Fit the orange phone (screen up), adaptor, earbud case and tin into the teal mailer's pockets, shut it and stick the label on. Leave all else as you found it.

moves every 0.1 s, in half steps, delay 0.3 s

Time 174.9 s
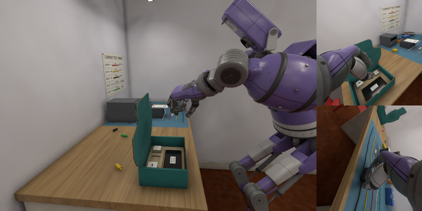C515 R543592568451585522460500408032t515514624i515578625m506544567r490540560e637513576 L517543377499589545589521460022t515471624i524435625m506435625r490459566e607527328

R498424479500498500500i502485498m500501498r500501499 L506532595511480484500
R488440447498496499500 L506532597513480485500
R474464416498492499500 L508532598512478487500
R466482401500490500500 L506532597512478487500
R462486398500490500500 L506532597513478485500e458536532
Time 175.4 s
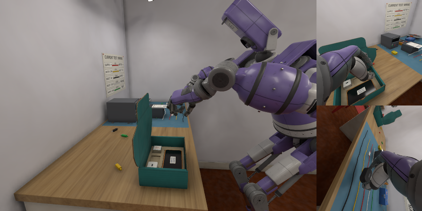C515 R543579566451585522460500408032t515514624i515578625m506544564r490542557e641508576 L518549395501586551595515473022t515471624i524435625m506435625r490459566e604530330

R462486398498490501500 L505530591513478485500
R464488398498490501500 L507526579510480488500
R465488396499490502500 L504518551506488493500
R463488396499490502500e430548489
R464486400498492501500e428542484
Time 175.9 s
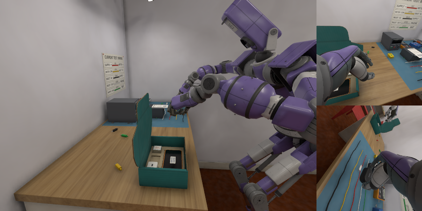C515 R535573541450585517468500405032t515514624i515578625m506545563r490542556e633514576 L519558421501579561600503494022t515471624i524435625m506435625r490459566e594540337

R464486398498490501500e423538478
R465490396500490500500e417542470
R463488396500490500500
R462488398499490502500
R462488398499490502500
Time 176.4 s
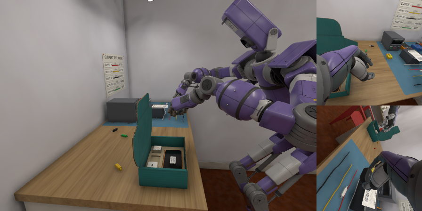C515 R525570513448585511476498403032t515514624i515578625m506545563r490542556e615526573 L520560428500578563600500499022t515471624i524435625m506435625r490459566e591543341

R464488398499490502500
R465488396498490501500
R463488396498490501500e424510433
R464486398499490502500
R465486396499490502500
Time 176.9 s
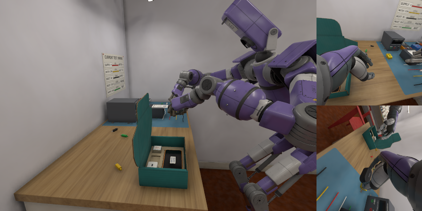C515 R515567486447584507485499401032t515514624i515578625m506545563r490542556e592536560 L520560428500578563600500499022t515471624i524435625m506435625r490459566e591543341

R467490403500492500500
R480494440
R493496479499498502500
hold
hold
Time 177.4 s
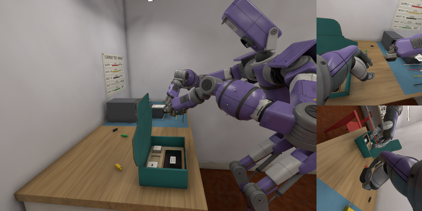C515 R506563458446584501494498400032t515514624i515578625m506545563r490542556e573538540 L520560428500578563600500499022t515471624i524435625m506435625r490459566e591543341

hold
hold
hold
B500503499
B500507499
B499511498
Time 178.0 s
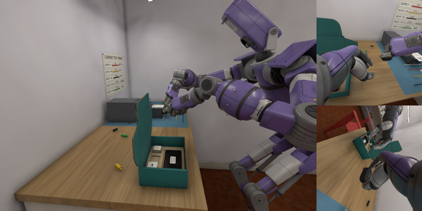C515 R505563456445584501495498400032t515514624i515578625m506545563r490542556e572538538 L520560428500578563600500499022t515471624i524435625m506435625r490459566e591543341

B499514498
B498518497
B498521497
B498524497
B498527496
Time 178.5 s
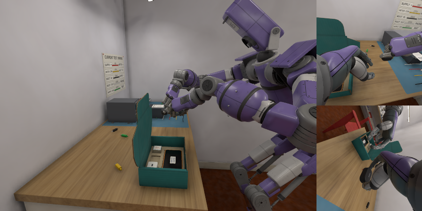C515 R505563452445584501495498400032t515514624i515578625m506545563r490542556e572538534 L520560424501578563600500499022t515471624i524435625m506435625r490459566e591543337

B498530495
B498532495
B497533495
B497536495
B497538494
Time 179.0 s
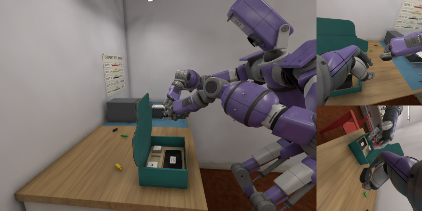C515 R506563441445584502493498400032t515514624i515578625m506545563r490542556e574538522 L520560413501578563600500497022t515471624i524435625m506435625r490459566e589543324

B497538494
B497539494
B497539494
B497539494
B497539494
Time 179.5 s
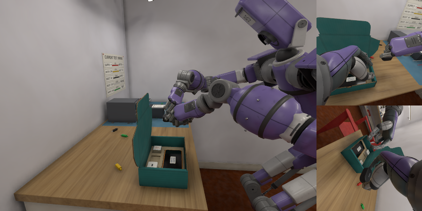C515 R506563424445584503491498400032t515514624i515578625m506545563r490542556e576538504 L520560396503578563600500495022t515471624i524435625m506435625r490459566e588543306

B497538494
B497537494
B497536494
B498535495
B498533495
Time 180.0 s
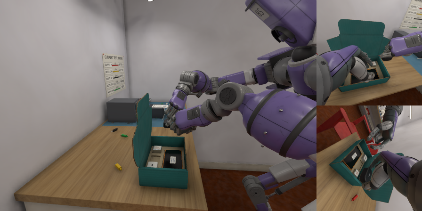C515 R506563407446584504489498401032t515514624i515578625m506545563r490542556e578538485 L520560378504578563600500493022t515471624i524435625m506435625r490459566e585543287

B498530496
B498527496
B498525496
B498521496
B498518497
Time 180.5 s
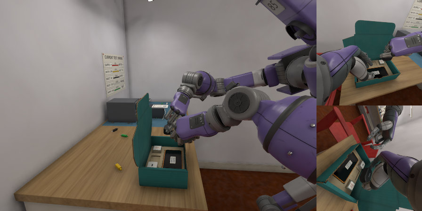C515 R506563391446584505487498401032t515514624i515578625m506545563r490542556e579538468 L519560362505578563600500491022t515471624i524435625m506435625r490459566e582543270

B499515498
B499511499
B499508499
B500504499
hold
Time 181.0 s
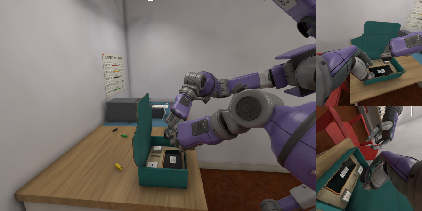C515 R506563382446584506486498401032t515514624i515578625m506545563r490542556e580538458 L518560353506578563599500490022t515471624i524435625m506435625r490459566e581543260

hold
hold
hold
hold
hold
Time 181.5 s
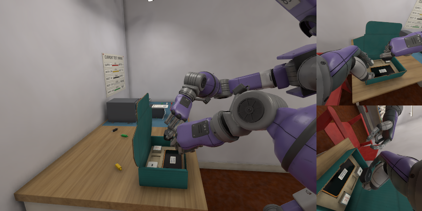C515 R506563381446584506485498401032t515514624i515578625m506545563r490542556e580538456 L518560351506578563599500489022t515471624i524435625m506435625r490459566e580543258

R481518509498498499500 L488516507
R462534516497496497500 L473534513500498500500
R454548516497496497500 L468544516
R453550512 L471544515498498499500
R462550504500498500500 L481536509498498499500
R470550498 L490532506500498500500
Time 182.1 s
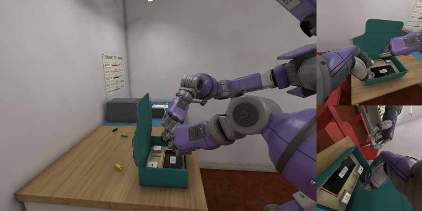C515 R502567382447584504487497401032t515514624i515578625m506545563r490542556e580539455 L515563353506578563599500490022t515471624i524435625m506435625r490459566e579545260

R482550497 L496532501
R493544496 L500528500
R498532499 L500516500
R501524498
R500512500
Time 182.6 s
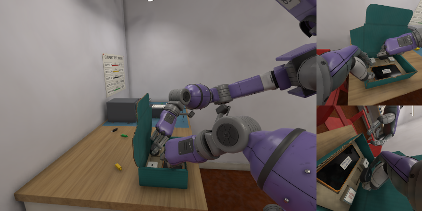C515 R493580383447585503489496401032t515514624i515578625m506545563r490542556e578544449 L511573355506578562600500491022t515471624i524435625m506435625r490459566e578550264

hold
hold
R500504500 L502506501
R501510498 L502512501
R501510498498500499500 L500516500
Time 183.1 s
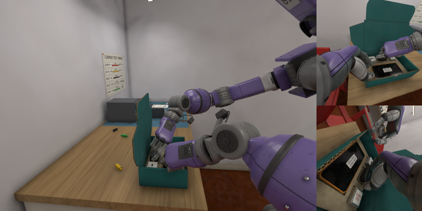C515 R492586383447585503488496401032t515514624i515578625m506545563r490542556e578547448 L511575355505578562600500491022t515471624i524435625m506435625r490459566e579551264

R502506501 L500516500
R502504501
R500502500 Lm500499501
R499500498
R499500498
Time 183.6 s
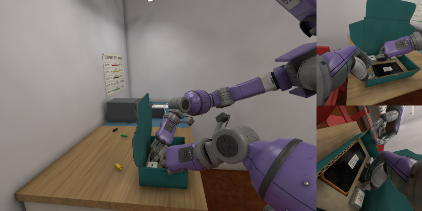C515 R493587383447585502488495401032t515514624i515578625m506545563r490542556e579548447 L511578355505578562600500491022t515471624i524435625m507435624r490459566e579552264

R499500498
R499500498 Lm499499501
hold
hold
R501500498
hold
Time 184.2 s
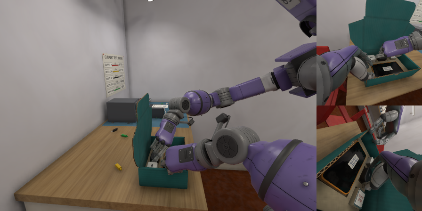C515 R492587382447585502488495401032t515514624i516578625m506545563r490542556e579548447 L511578355505578562600501491022t515471624i524435625m507435625r490459566e580552264

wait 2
R499500498 L500506500
L500508500
L500508500
L499506502
hold
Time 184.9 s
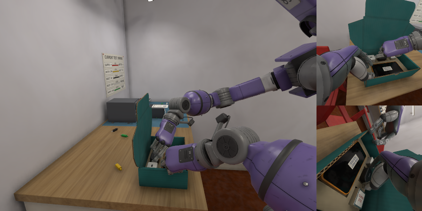C515 R492587382447585502488495401032t515514624i516577625m506545563r490542556e579548447 L511578355505578562600501491022t515471624i524435625m506435626r490459566e580552264

hold
hold
L500506500
L501506502
L501506502
L501506502
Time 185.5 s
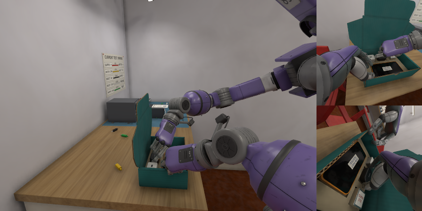C515 R492587382447585502488495401032t515514624i516577625m506545563r490542556e578548447 L511578356505578562600501491022t515471624i524435625m506435626r490459566e579553265

Lm500499500
hold
L500504500t500501500
hold
Lt500502501
hold
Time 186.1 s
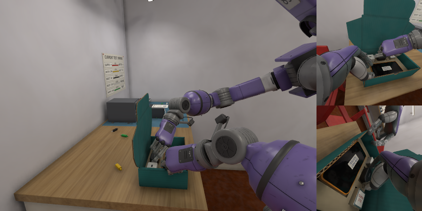C515 R492587382447585502488495401032t515514624i516577625m506545563r490542556e578548447 L511579356505578562600500491022t515471624i524435625m506434626r490459566e579553265

hold
R501500498 L500506500m499500499
R499500496 Lt500503500
L502506501
Lt499503500
R500500500 Lm500500501
Rt502516498r500501499
hold
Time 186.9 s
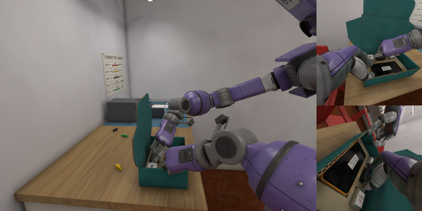C515 R492587381447585502488495401032t515514624i516577625m506545563r490542556e578548446 L511579357505578562600501491022t515471624i524435625m506435624r490459566e579553265

hold
R499500502
R501502502 Lt499504500
hold
Rt501512499i500489499 Lt499504501
Rt500504500i500496500
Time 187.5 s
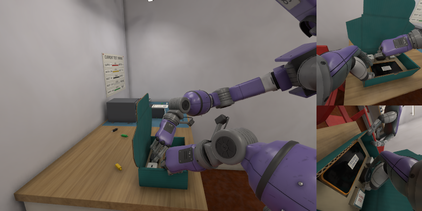C515 R492587382447585502488495401032t516514624i516578625m506545563r490543555e578548447 L511579357505578562600500491022t515471624i524435625m506435625r490459566e579553265

Rt500499500i501500500
Rt500499500i501501500 Lt499504501
Rt500498500i500502500
Rt500498500i500502500
hold
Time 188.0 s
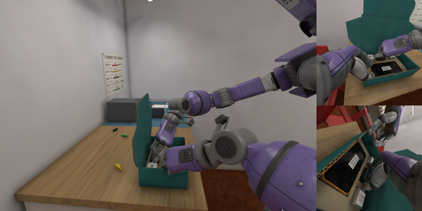C515 R492588382447585502488495401034t515513624i516579626m506545563r490543555e579548447 L511579357505578562600500491022t515471624i524435625m506435625r490459566e579554265

hold
R498498499i500501500
R499490502
R499478502 L500504500
R504468501i500501500m500499504r500498503 L500494500
R508462500t500501500m500499506r500498506 L501482498
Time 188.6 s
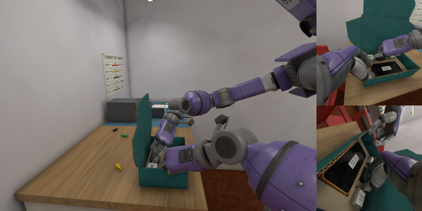C515 R492587382447585502488495401037t515511624i516581626m506545563r490543555e579548447 L511579357505578562600500491022t515472625i524435625m506435625r490459566e579553265

R516450502m500499507r500497506e500474521 L501472496
R525438501m500500506r500499506 L500466492t500499499
R530440502m500500505r500500505 L498460485t501497499
R531450501 L498460479e499472483
R518470501r500500502 L498476485
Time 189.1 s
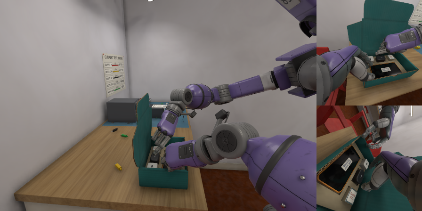C515 R495577382447585502488495401037t515511624i516582626m506543570r490540561e578544450 L511575356506578562600500491025t514475625i524435625m506435625r490459566e579552265

R506488500
hold
hold
hold
Rt500498500i500504500m500500504
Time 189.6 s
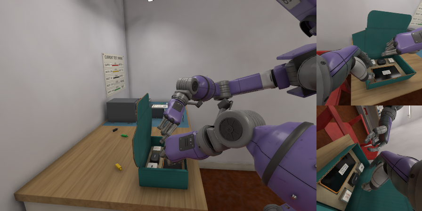C515 R500568383447585502488495401037t515511624i516582626m506543574r490540566e580540454 L511569353505578562600500491023t515472624i524435625m506435625r490459566e578548262

Rt500491501i503512501m499505523
Rt500482500i505515500m499528544
Rt500481498i506518498m500552543
Rt500486498i505512498m501554525
Rm501533505
Rm501515500
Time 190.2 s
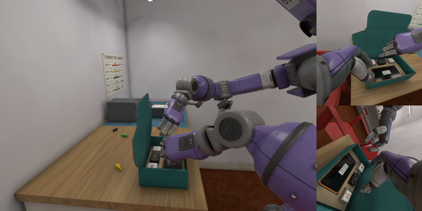C515 R500568383447585502488495401065t515497625i519596626m505559611r490540566e580540454 L510569353505578562600500491023t515472624i524435625m506435625r490459566e578548262

hold
hold
R511500497497514495500t500507502i500497501m500497500 L484466491502500501500
R526502495492528491500t500513502i500492501m500491500 L468430482
R538502492491540487500t500515501i500489501m500489500 L457408477504500499500
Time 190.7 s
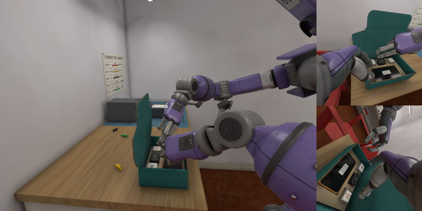C515 R500568382447585502488495401096t515488623i523606624m506606626r490540566e580540454 L511569353505578562600500491023t515472624i524435625m506435625r490459566e578548262

R543502489490546485500t500511500i501488500m500489500 L453402476506500500500
R544502490488548484500t500509500i501489500m500488500 L449404473506500500500
R546504490486550484500t500511500i500489500m500488500 L442412469504500499500
R546504490486552484500t500505500i500489500m500488500 L428452461506500500500
R542504491486552484500t500503500i500496500m500495500 L413494455508498500500
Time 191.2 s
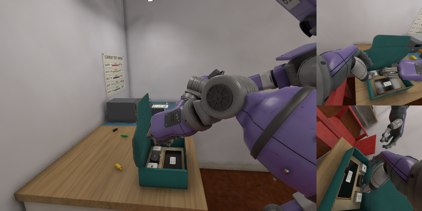C515 R509569381458590511458491410072t515504625i524591626m506592626r490540566e581542455 L501549348506576565600500491023t515472624i524435625m506435625r490459566e573541264

R527502493488550484500t500502500i500496500m500496500 L420526459508498500500
R509502496488550484500 L438534468506498500500
R492504498488550484500t500503500e478504467 L464526481
R477506502488550484500i500498499m500498499 Le500498500
R470504504488550484500t500507499i500496499m500496499r500500498 L498502499
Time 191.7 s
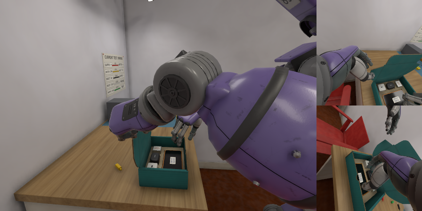C515 R519570379478597514420491440052t515512625i524580626m506579626r490540566e582547452 L482543338506571570600500491023t515472624i524435625m506435625r490459566e566537270

R468502503486550484500t500501500i500499500m500499500r500499500
R468504503488550484500i500502501m500502501r500500501 L501502498500500500500
R470504504490548485500r500500501
R474504505489542487500t500499500i500501500
R480502503492532491500
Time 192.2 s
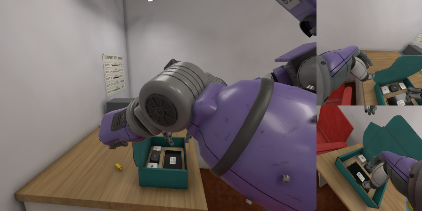C515 R513571380499600507401500484044t515517625i524576625m506576625r490540565e576548442 L479545336506571570600500492023t515472624i524435625m506435625r490459566e565537272

R489502503497518495500
hold
R500500500500500500500
hold
R498504499
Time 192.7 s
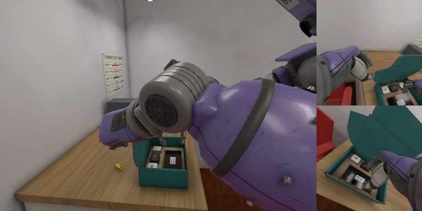C515 R509572380509600500401509512048t515515625i524578625m506578626r490540566e572548433 L479545336506571570600500492023t515472624i524435625m506435625r490459566e565537271

R496526499499500502500
R494548498
R496552499
R496542499t500498500i500502500m500502500
R498540499t500492500i500508500m500508500e509512505
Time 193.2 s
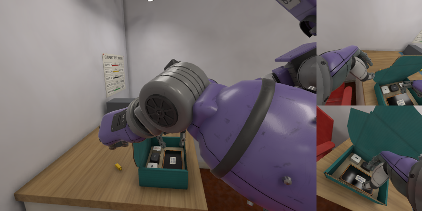C515 R508575380509600499401509512048t515515625i524578625m506579626r490540566e573549433 L479545336506571570600500492023t515472624i524435625m506435625r490459566e565537271

R500536500t500488500i500512500m500512500
R502522501
hold
Rm500507500
Rt500501500i500498500m500502500
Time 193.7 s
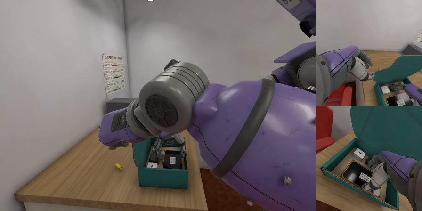C515 R508586380508600499401508512065t515506625i524588626m506585625r490540566e575553434 L479545336506571570600500492023t515472624i524435625m506435625r490459566e565537271

Ri500499500m500499500
R499506502t500506500i500496500m500496500r500500498
Rt500511499i500495500m500494499r500500497
Rt501513499i499493500m500495499r500500497
Rt500495500i500501500m500504501r500500502
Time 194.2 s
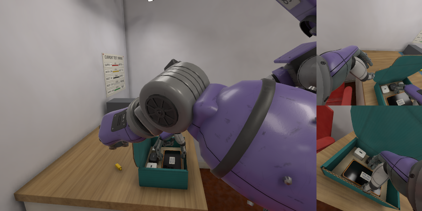C515 R508586380508600499401508512064t515507625i524588626m506585625r490540566e576554434 L479545336506571570600500492023t515472624i524435625m506435625r490459566e565537271

R500498500i500503500m500507501
R502480501m500507501
R500456500498500499500m500506501
R504436501m500501500
R510424507496500501500t500502500i500498500m500497500
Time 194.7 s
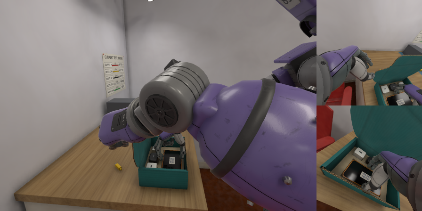C515 R508586380508600499401508512061t515509625i523586626m506585625r490540566e576554434 L479545336506571570600500492023t515472624i524435625m506435625r490459566e565537271

R523418529487502502500t500508500i500492500m500491500
R532416555476502506500t500511500i500489500m500488500e525488567
R536418572467502507500t500510500i500488500m500488500
R534424578464504509500t500510500i500488500m500487500
R522428585462504508500t500510500i500494500m500492500 L500500500
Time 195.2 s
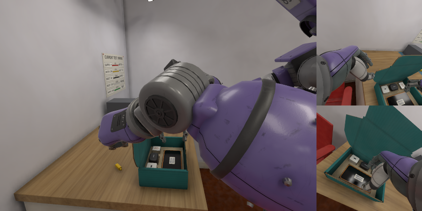C515 R511567384506599492401507512055t515512625i524581626m506582626r490540566e574549437 L479545336506571571600500492023t515472624i524435625m506435625r490459566e565537271

R505436587462502508500t500505500i500494500m500494500
R489444590460502509500t500505500m500496500
R476454591460504509500t500504499i500497499m500497499
R464462592462504508500t500509498i500495499m500495498r500500498
R452470590464504509500t500501500i501500500m500500499r500500499
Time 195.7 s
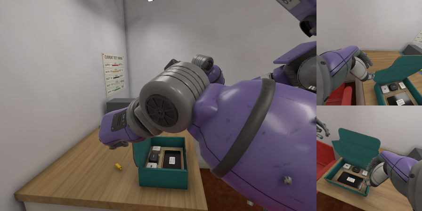C515 R516547404497591459401503513027t515525625i524567626m506567626r490540566e587549457 L479545336506571570600500492023t515472624i524435625m506435625r490459566e565537271

R433494575471502508500i500501500m500501500r500500501
R417516559477502506500m500502501r500500501
R419528537489502503500i500501500
R429530522495502503500
R458522509
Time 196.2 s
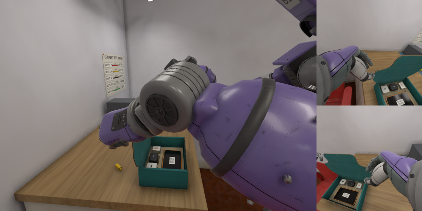C515 R502540425490573433401500514020t515529624i524565625m506565625r490540566e592549462 L479545336506571570600500492023t515472624i524435625m506435625r490459566e565537271

hold
hold
hold
R497518482 L501516517
R493534467501502498500 L503534534
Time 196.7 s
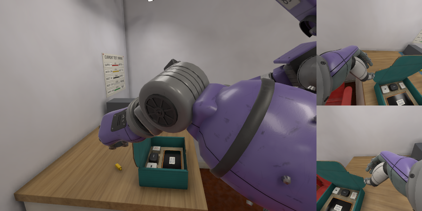C515 R490545430489570430401500515022t515529625i524565625m506565625r490540566e586547457 L479545336506571570600500492023t515472624i524435625m506435625r490459566e565537271

R493540460 L501540540500502500500
R494536463t500504500i500498500m500497500 L502538536t500498500i500503500m500503500
R496528470t500506500i500496500m500495500 L502530530t500496500i500505500m500505500
R496522478t500506500i500496500m500495500 L504522524t500496500i500505500m500505500
R498514487t500506500i500496500m500495500 L502512513t500496500i500505500m500505500
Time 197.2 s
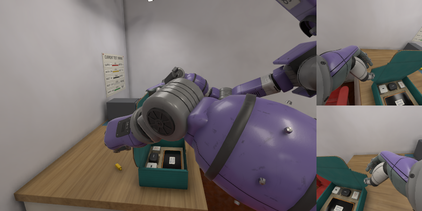C515 R489552423489571430401500516021t515529625i524565625m506565625r490540566e586550455 L479551343507571570600500491022t515472624i524435625m506435625r490459566e564540274

Rt500505500i500496500m500495500 Lt500496500i500505500m500505500
Rt500505500i500496500m500495500 L500500500t500496500i500505500m500505500
Rt500506500i500495500m500495500 Lt500496500i500505500m500505500
Ri500495500m500495500 Lt500496500i500506500m500506500
Rt500501499i500495500m500500499 Lt500496500m500501500
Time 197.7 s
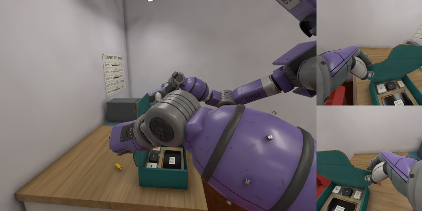C515 R488556419489571430401500516007t515537625i524560625m506558625r490540566e586553452 L480555347506571570600500491010t515466624i524442626m506442625r490459566e564543276

Rt500503499m500498499 Lt500498500i500502499
Rt501512496i499497498m499494497r500500499 Lt500493497i499504498m500504497r500500499
Rt502520493i498494497m499491496r500500497 Lt501485494i498508497m500509496r500500497
Rt502525490i497492496m499489495 Lt502480491i497511495m499511494
R502500501502502501500r500500497 L502500501500498500500m499510495r500500497
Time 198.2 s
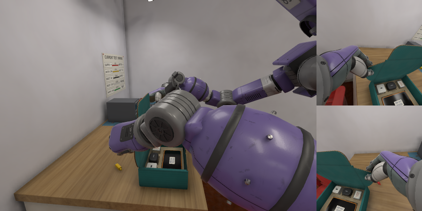C515 R488555419489571430401500516000t515539625i524554626m507555626r490540566e586553452 L480555347506571570600500491001t515463625i524447626m506446626r490459566e564543276

R509500498502512501500t503522490i498491496m499488494r500500497 L508500500500488500500i497511495r500500497
R518502497500524500500 L517500499500476500500
R523502492500532500500r500500497 L525500501500468500500i496510496r500500497
R524500488500536500500 L527500506500464500500
R523500486498538499500r500501497e522524502 L526500510500462500500r500499497
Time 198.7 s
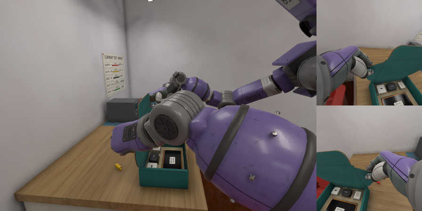C515 R489556419484571432402500522000t515542625i524554625m507555626r490540561e587554453 L480556347502571570600500497000t515461623i525449625m507448625r490459561e565543275

R522500481498538499500 L525500513500462500500
R519500476500536500500 L526502518502464501500t505481493m498512494r500499498e501516511
R516500471500534500500t504521491i498492497m498486493r500501499 L524502524502464499500
R514502465498534499500 L523502527502464499500t506482493r500499499
R513502462498536499500 L522502533501464498500
